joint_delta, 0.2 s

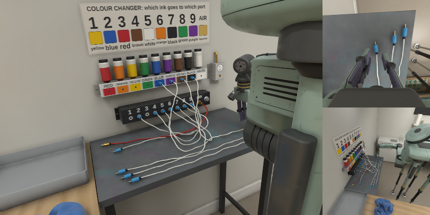R joints 95 103 -83 116 98 -94 115, 575 -281 56, 0 -13 -99, -100 5 0, 30. Torso joints 584. Base. Camera -10 360 416, 88 -35 -33, -40 -91 -8

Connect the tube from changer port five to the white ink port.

R503492494505490505486488 B500500500
